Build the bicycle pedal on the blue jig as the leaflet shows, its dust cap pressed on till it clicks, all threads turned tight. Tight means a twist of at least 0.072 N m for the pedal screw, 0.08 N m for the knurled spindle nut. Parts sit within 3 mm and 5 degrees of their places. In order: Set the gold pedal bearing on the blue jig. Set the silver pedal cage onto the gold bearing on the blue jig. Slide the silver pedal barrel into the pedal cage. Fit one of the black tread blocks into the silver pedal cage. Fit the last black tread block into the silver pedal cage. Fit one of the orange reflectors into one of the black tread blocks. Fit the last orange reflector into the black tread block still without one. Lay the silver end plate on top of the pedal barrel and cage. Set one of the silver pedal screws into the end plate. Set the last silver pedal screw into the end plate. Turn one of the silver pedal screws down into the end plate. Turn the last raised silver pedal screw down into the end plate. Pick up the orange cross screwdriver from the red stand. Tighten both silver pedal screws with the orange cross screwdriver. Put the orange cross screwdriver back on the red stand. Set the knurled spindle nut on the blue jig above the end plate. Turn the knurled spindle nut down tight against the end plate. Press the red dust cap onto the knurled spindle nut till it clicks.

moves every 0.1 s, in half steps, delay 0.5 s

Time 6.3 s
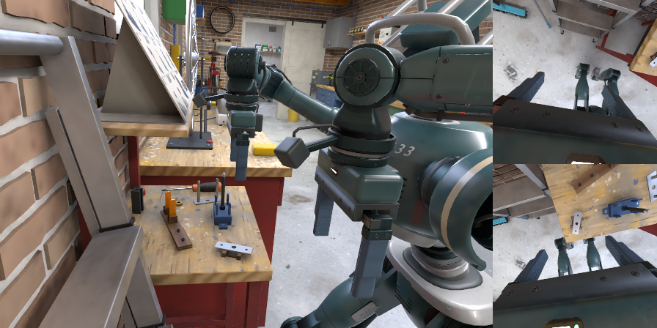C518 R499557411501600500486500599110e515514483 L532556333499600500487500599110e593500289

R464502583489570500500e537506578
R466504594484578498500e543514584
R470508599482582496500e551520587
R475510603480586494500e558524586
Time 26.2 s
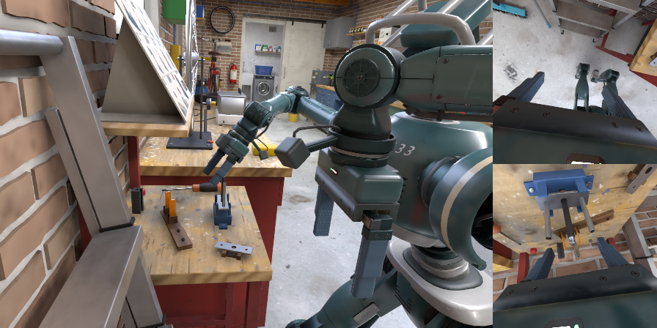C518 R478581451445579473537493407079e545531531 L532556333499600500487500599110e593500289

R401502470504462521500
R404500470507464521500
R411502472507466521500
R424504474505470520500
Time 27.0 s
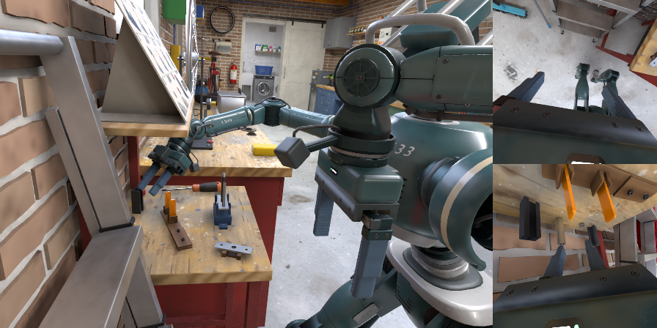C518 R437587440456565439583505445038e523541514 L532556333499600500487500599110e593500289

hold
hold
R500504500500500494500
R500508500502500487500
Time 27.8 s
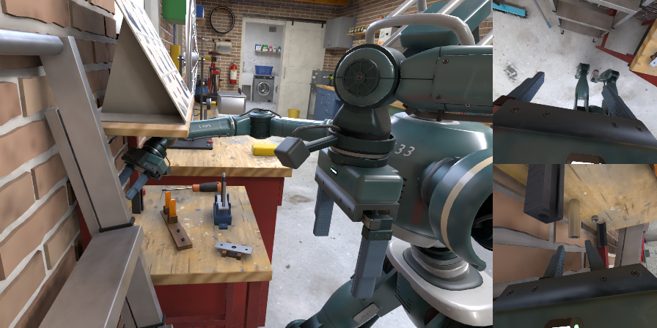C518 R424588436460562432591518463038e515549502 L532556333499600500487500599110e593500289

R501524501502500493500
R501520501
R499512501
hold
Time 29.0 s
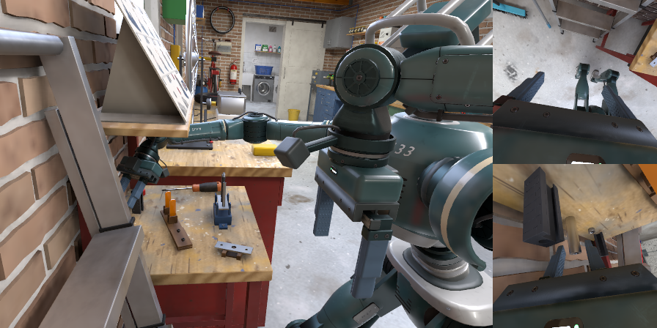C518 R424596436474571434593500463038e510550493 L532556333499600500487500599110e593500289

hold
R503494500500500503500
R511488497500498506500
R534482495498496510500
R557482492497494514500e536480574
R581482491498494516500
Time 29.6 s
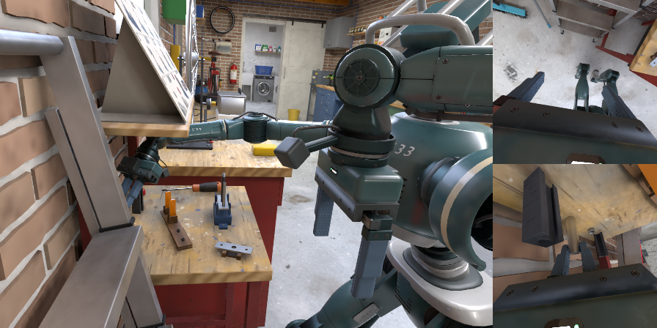C518 R424596436474571434593500463021e511550493 L532556333499600500487500599110e593500289

R596482487497492514500
R605478484496490515500
R605478484497490514500
R602470484497490508500
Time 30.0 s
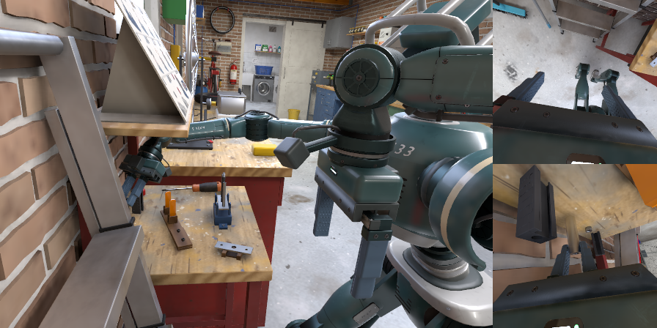C518 R428594436472569434593504464021e513549499 L532556333499600500487500599110e593500289

R598462486497490506500
R592446494499488501500
R583434505500488494500
R570426521500490489500e543478527
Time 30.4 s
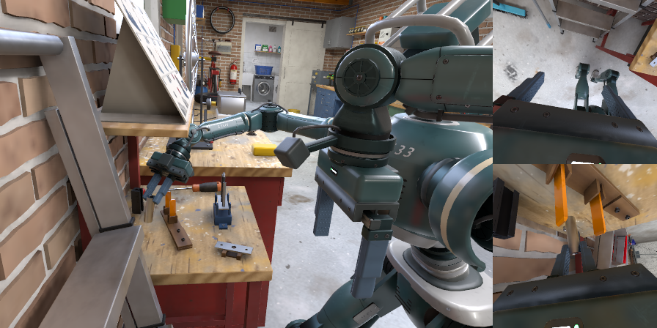C518 R447590433467564431594514468021e525545516 L532556333499600500487500599110e593500289

R562424538500490486500
R553426554502488484500
R547434566504490485500
R541450568506492486500
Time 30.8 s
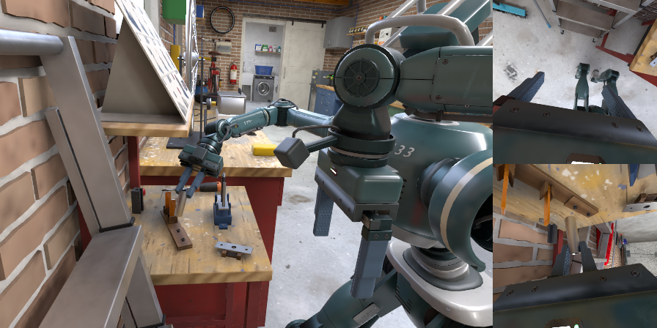C518 R468581431469561427595519475021e536541526 L532556333499600500487500599110e593500289

R534466567506492486500
R523486550507492487500
R512500530509494492500
R504504513
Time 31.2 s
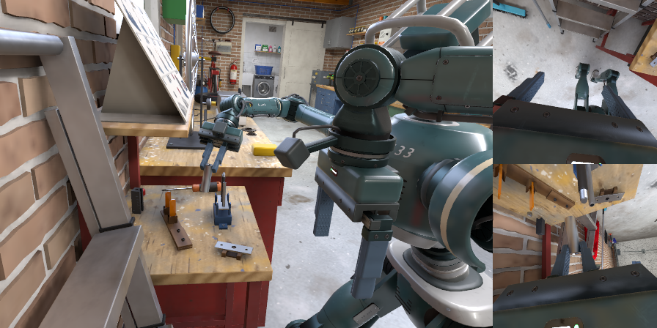C518 R482566439479564426598510481021e546538532 L532556333499600500487500599110e593501289

hold
R499500501501500499500
R500500500
hold
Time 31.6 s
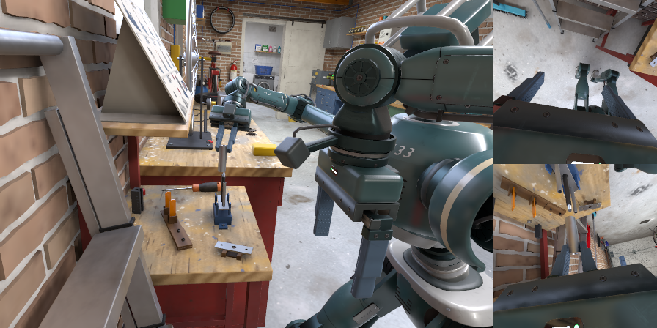C518 R489558452489569428599501487021e553539536 L532556333499600500487500599110e593501289

hold
R500504500
R500508500
R500514500
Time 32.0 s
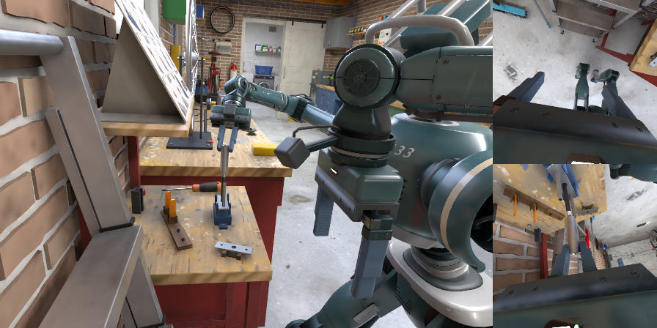C518 R490559454492571430599500488021e553539536 L532556333499600500487500599110e593501289

R500518500
R500526500
R500536500
R500552500
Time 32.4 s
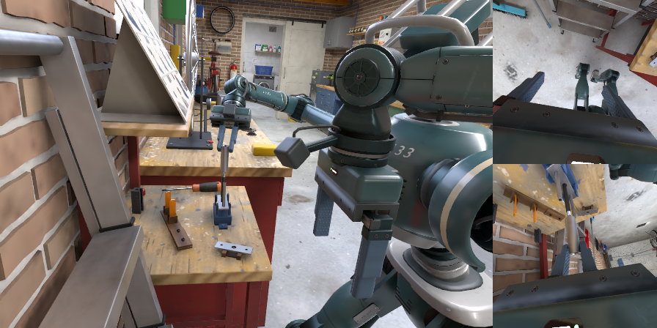C518 R490559454492571430599500488021e553539536 L532556333499600500487500599110e593501289

R500566500
R499568501e506506503
R500562500
R500546500
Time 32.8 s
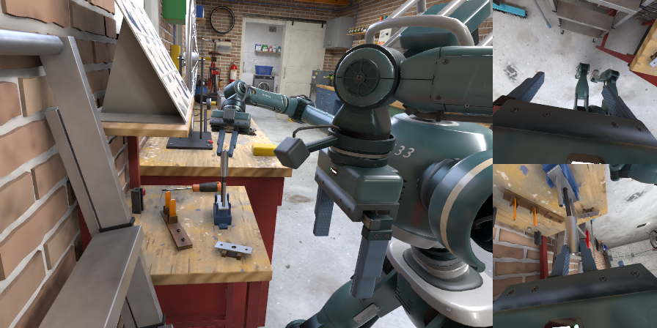C518 R490563454492571430599500488021e553540536 L532556333499600500487500599110e593501289

R500528500
R501512501
hold
hold
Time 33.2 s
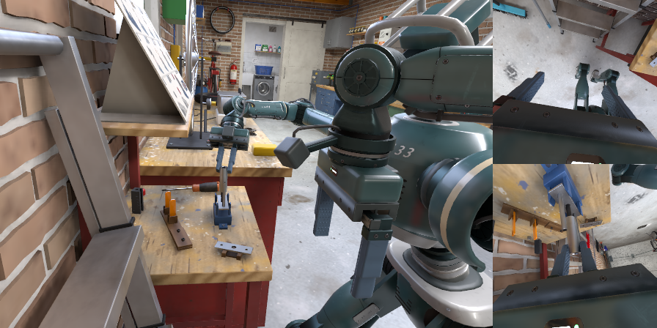C518 R490576454492571430599500488021e554542537 L532556333499600500487500599110e593500289

hold
R500502500500500500513
hold
hold
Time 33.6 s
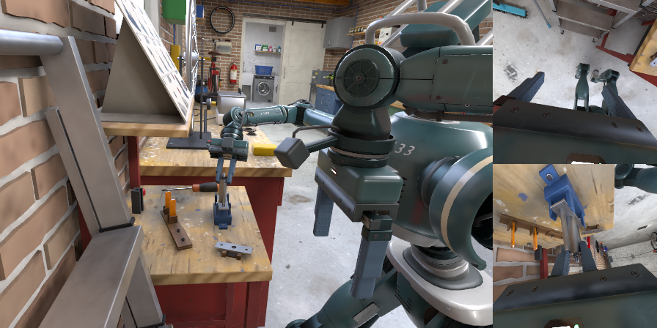C518 R490583454492570430599500488021e555543537 L532556333499600500487500599110e593500289

hold
hold
hold
R500488500
R500472500
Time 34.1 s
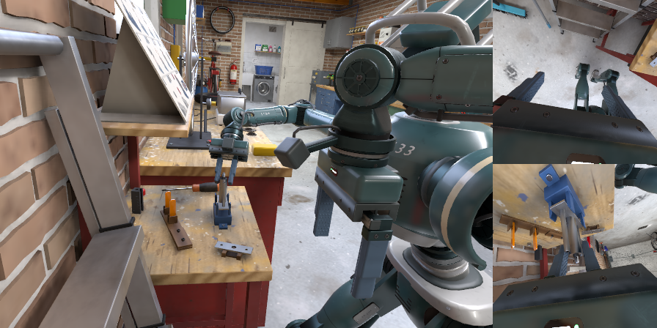C518 R490583454491570429599500488033e555543537 L532556333499600500487500599110e593500289

R500456500
R499450499
R499464490501500501500
R499482476500498506509
R492506452501498510500
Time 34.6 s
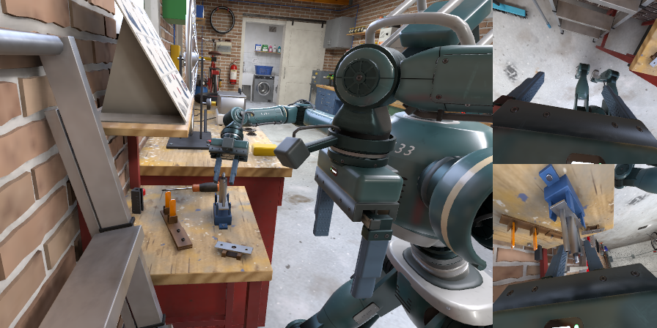C518 R490582454491570430599500488034e555543537 L532556333499600500487500599110e593500289

R480522430503500514500
R463534422504500516500e437488467
R446538421504502516500e428488458
R430538428501502516500e427490451
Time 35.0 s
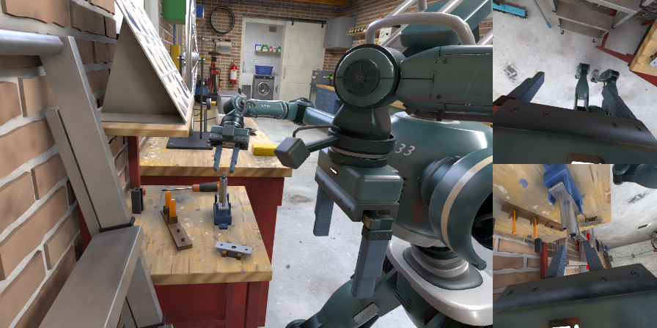C518 R490573453491571430599501488034e554542537 L532556333499600500487500599110e593500289

R420536432501502516500
R413528439500504514500
R409522444498504513500
R406516446497504511500
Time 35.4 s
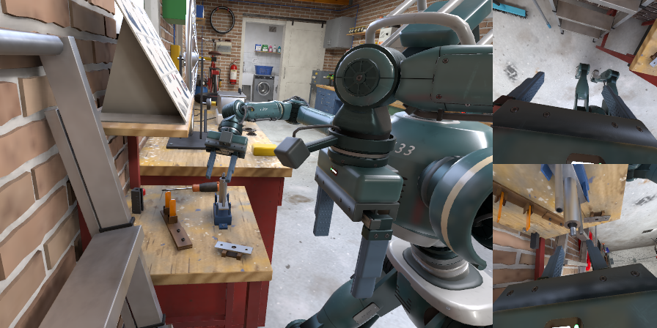C518 R486577440485571431599510489043e545540532 L532556333499600500487500599110e593500289

R405510448496504510500
R403506449494504508500
R402504451494504508500
R406504455493504507500
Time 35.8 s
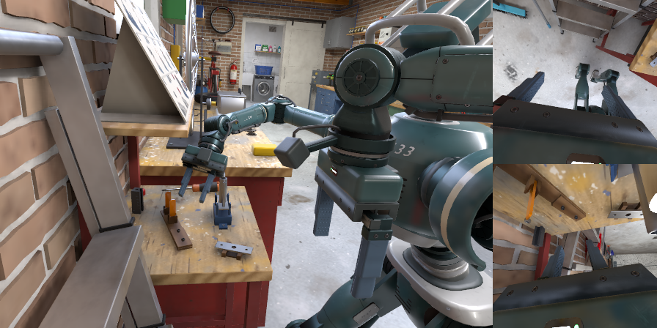C518 R469584425477570432597520488043e529539520 L532556333499600500487500599110e593500289

R417504464491504506500
R440506475
R462506487496502501500
R482504496
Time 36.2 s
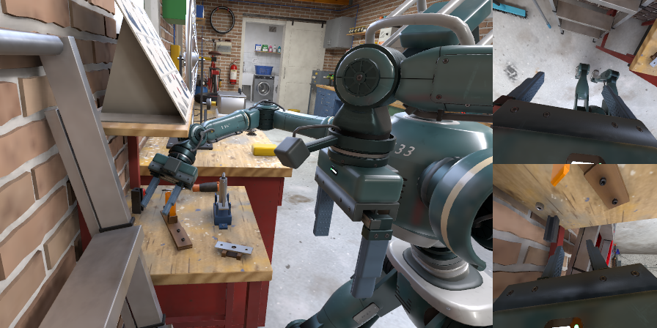C518 R449587413471566431595527485043e517543505 L532556333499600500487500599110e593500289

hold
hold
hold
R500502500502500493500
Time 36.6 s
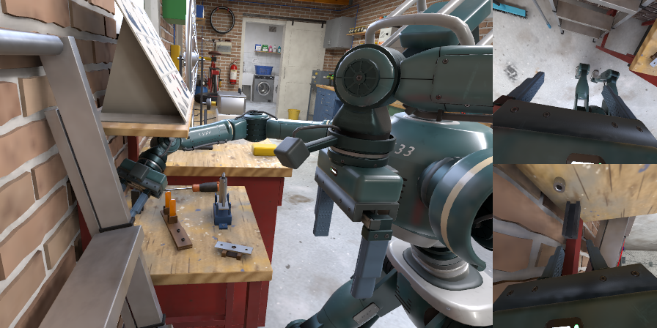C518 R433588405467562428594529482043e510549490 L532556333499600500487500599110e593500289

R500506500506500483500
R499510499513500470500
R497514500518500461500
R500516500515500463500
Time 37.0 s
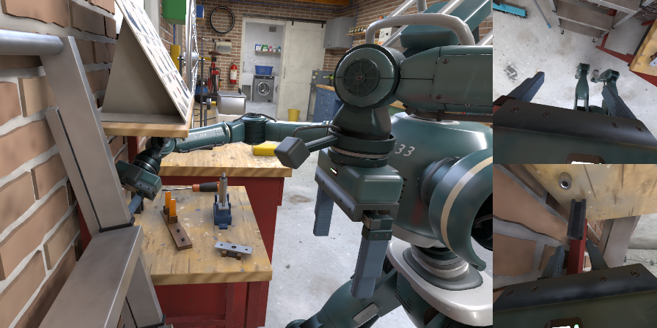C518 R430589404467561428594529481043e509550488 L532556333499600500487500599110e593500289

R503518500510500473500
R501522501
R500524500503502497482
R499518501
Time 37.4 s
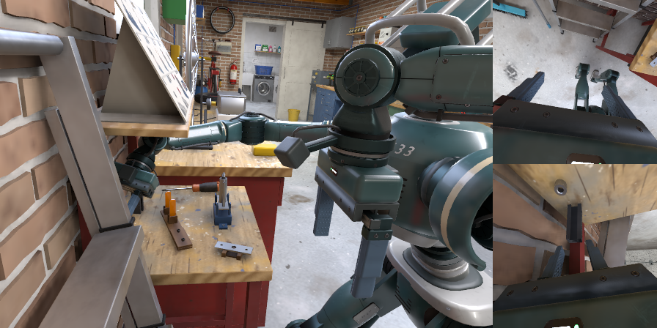C518 R430590404477570432597515483043e507549483 L532556333499600500487500599110e593500289

R500506500500500500500
hold
hold
hold
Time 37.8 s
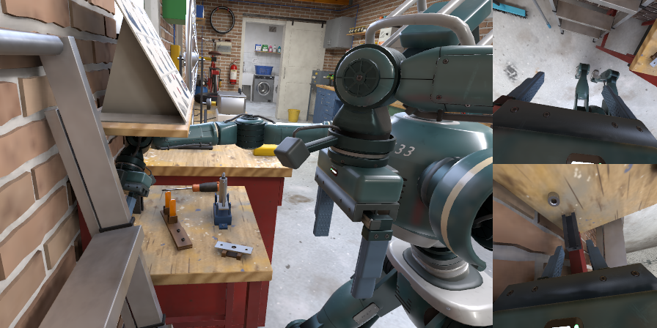C518 R430594404489576436599500483043e505548468 L532556333499600500487500599110e593500289

R501492501500500503500
R507486504498500507500
R524484516498498513500e507480576
R541486525498498516500
R558486533498498518500
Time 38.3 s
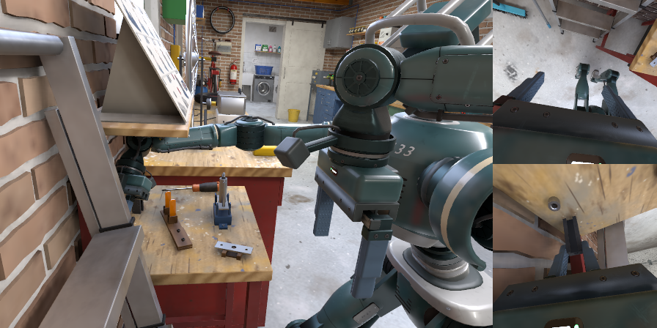C518 R430596404489577437599500483027e505549468 L532556333499600500487500599110e593500289

R573488541500496520500
R583486548500496520500
R586486551500496517500
R586482556503494514500
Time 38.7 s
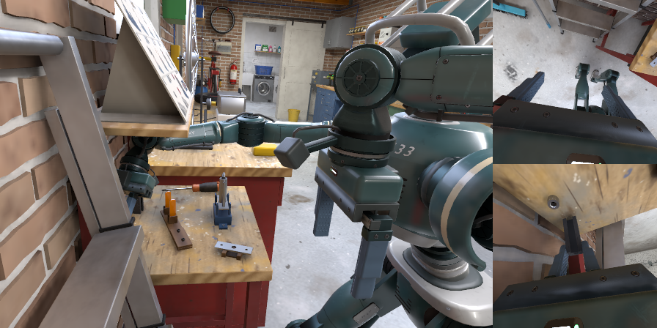C518 R433594406485576436598505483027e506547477 L532556333499600500487499599110e593500289

R578476560504492513500
R570466566506492509500
R561460572506492503500
R551452576507490499500
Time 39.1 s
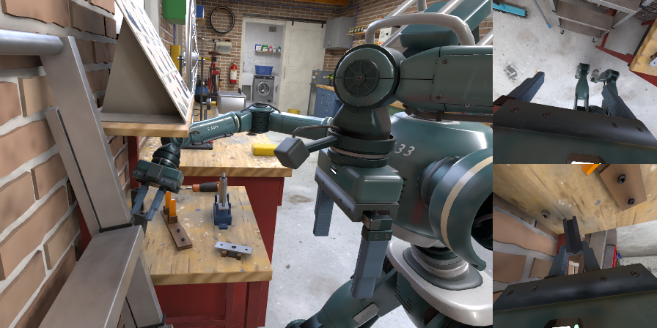C518 R447591415475572436597519484027e514542501 L532556333499600500487499599110e593500289

R546444578507488493500
R541440574506486489500e548488532
R540436573504486485500e539486523
R543436570503484480500
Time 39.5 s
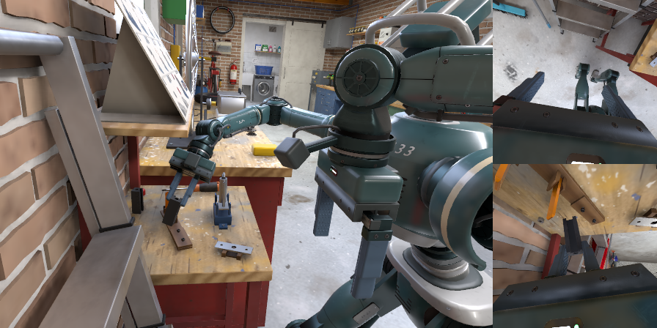C518 R464586428471571436595529489027e528539520 L532556333499600500487499599110e593500289

R549438567502482479500
R549450559500482477500
R545470543499484476500
R535490527499488479500
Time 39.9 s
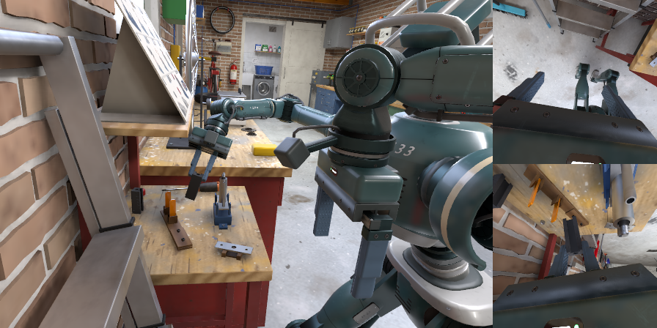C518 R474574444478575437596526497027e541538529 L532556333499600500487500599110e593500289

R521506513499492484500
R511512503499496490500
R503506500500498494500
hold
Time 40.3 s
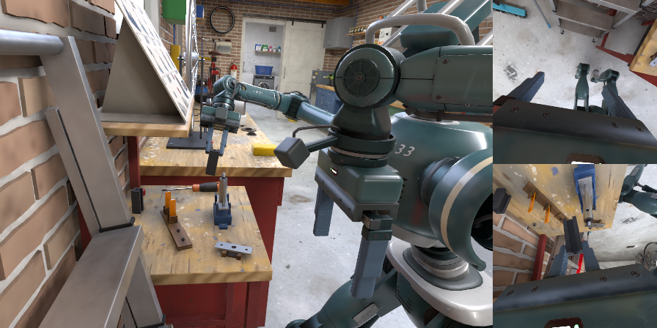C518 R484562458495577437599512508027e547537533 L532556333499600500487500599110e593500289

hold
hold
R500504500
R500510500
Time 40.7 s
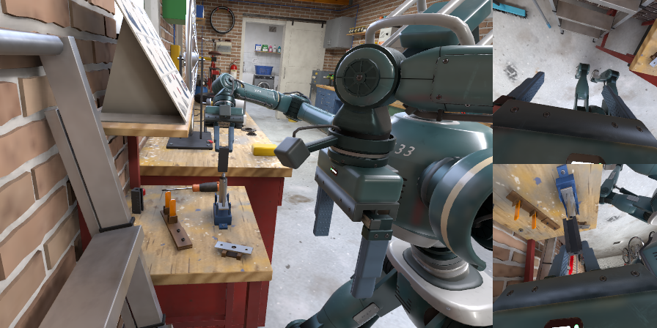C518 R489562462508576436599501514027e548537533 L532556333499600500487500599110e593500289

R501514501
R501512501500498500500
R500510500
R499508499
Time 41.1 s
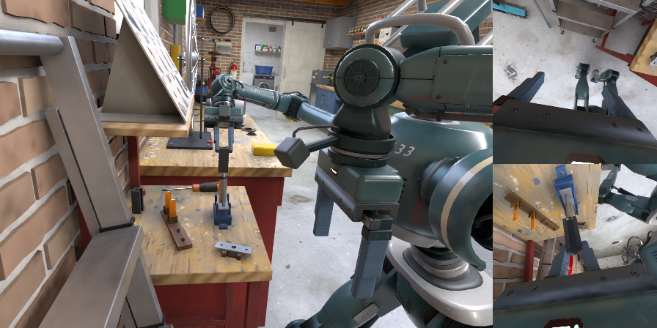C518 R489562462509576436599500514027e547537533 L532556333499600500487500599110e593500289

R500506500
hold
hold
hold
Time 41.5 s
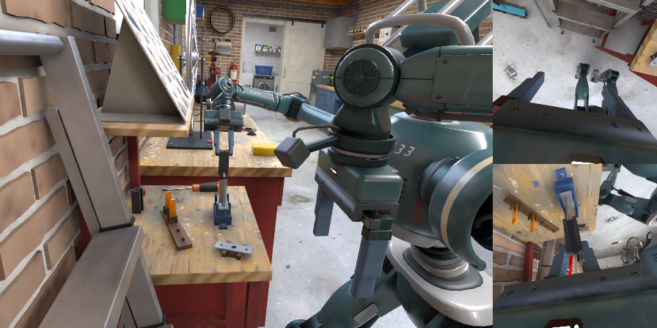C518 R489565462510576436599500515027e548538533 L532556333499600500487500599110e593500289

R500510500
R500522500
R500540500
R500554500
R500558500
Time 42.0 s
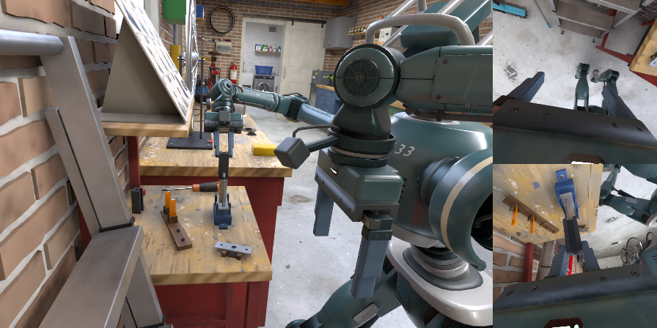C518 R489566462510576436599500515027e548538533 L532556333499600500487500599110e593500289

R500552500
R500538500
R500522500e499496499
R500508500
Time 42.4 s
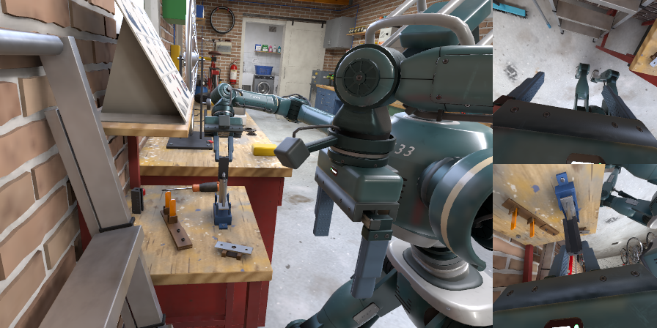C518 R489571462510576436599500515027e548539534 L532556333499600500487500599110e593500289

R500502500
hold
hold
R500502500500500500512
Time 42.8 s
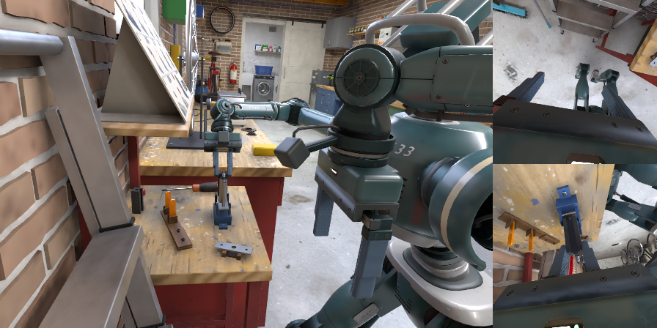C518 R489582462510576436599500515027e549542534 L532556333499600500487500599110e593500289

hold
hold
hold
hold
hold
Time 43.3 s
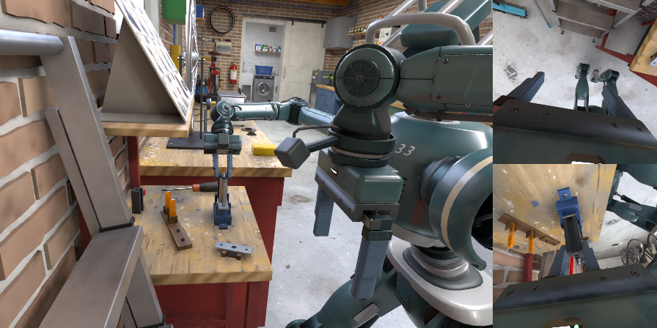C518 R489583462510576436599500515027e549541534 L532556333499600500487500599110e593500289

R500486500
R499472501501502499500
R497466503503506500500
R493470507504514501504
R480480520508530506500
